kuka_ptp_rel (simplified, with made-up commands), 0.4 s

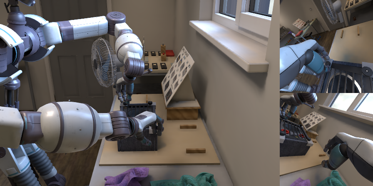R joints 88 76 -99 113 130 -11 -55, 631 -267 1036, 32 35 -88, 59 66 47, 36, tips 21 29 153, 34 86 155, 9 86 154. L joints 107 33 -114 112 104 -104 -155, 496 161 1017, -2 3 -100, 60 -80 -4, 21, tips 21 -38 153, 34 -81 154, 9 -77 154. Torso joints 551. Base. Camera 606 -1193 1588, -2 93 -37, 100 1 -3

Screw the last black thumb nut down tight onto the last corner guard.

R: PTP_REL {A1 -0.48, A2 -0.09, A3 0.08, A4 -0.10, A5 0.22, A6 0.06, A7 -0.30}
L: PTP_REL {A1 -2.49, A2 6.28, A3 3.02, A4 -6.32, A5 15.55, A6 9.91, A7 27.67}
L: GRIP(28.3)
L: SET_index({index_x 0.0, index_y 1.0, index_z 0.0})
L: SET_middle({middle_x 0.0, middle_y -2.1, middle_z 0.0})
SET_torso({t1 1.4})
